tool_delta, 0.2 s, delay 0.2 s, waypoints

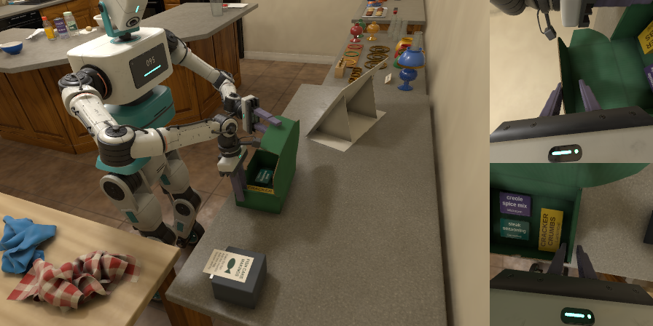R -57 720 813, 13 99 -5, -33 0 -94, 26. L 69 552 935, 60 1 -80, -2 100 0, 40. Base. Camera 781, -4 59 81, 100 7 0

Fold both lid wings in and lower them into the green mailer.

R508513400504503465504 L488461434457492480510 B500500501
